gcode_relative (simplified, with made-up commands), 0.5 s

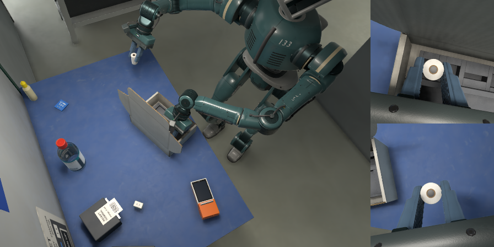R 488 -380 203, 46 3 -89, 7 -100 0, 24. L 589 -45 81, 47 3 -88, 7 -100 0, 24. Base. Camera 940 285 1136, -37 -27 -89, -72 69 9

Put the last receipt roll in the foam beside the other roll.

T1 G91 G1 X0.0 Y0.0 Z0.0 A0.0 B0.0 C0.0 S18.3
T2 G91 G1 X0.2 Y0.0 Z-22.1 A0.0 B0.0 C0.0 S18.8
